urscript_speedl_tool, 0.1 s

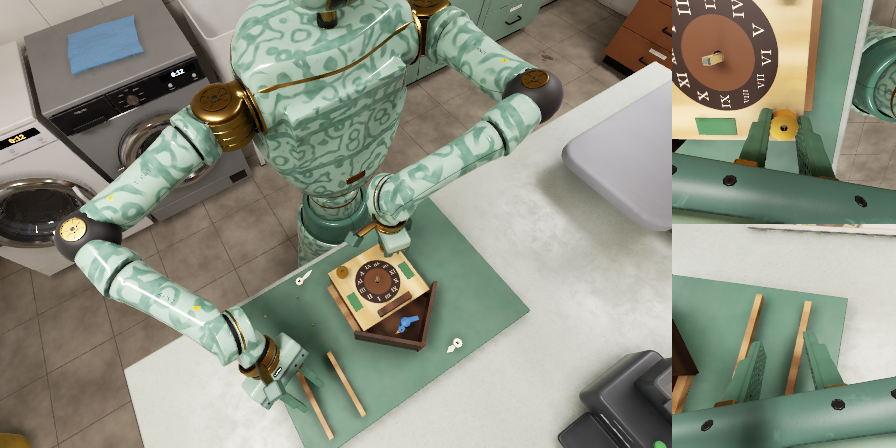R -99 712 22, 53 76 -38, -58 0 -81, 39. L 65 721 325, 0 100 0, -32 0 95, 25. Base. Camera 808, -6 88 47, 100 7 0

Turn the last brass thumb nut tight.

speedl(in_tool([0.000, 0.000, 0.000, 0.00, 0.00, 0.00]), a=5) # right
rq_move(164) # right
speedl(in_tool([0.000, 0.000, 0.000, -0.03, -0.03, 2.20]), a=5) # left
rq_move(255) # left
set_base([0.000, 0.000, 0.00])
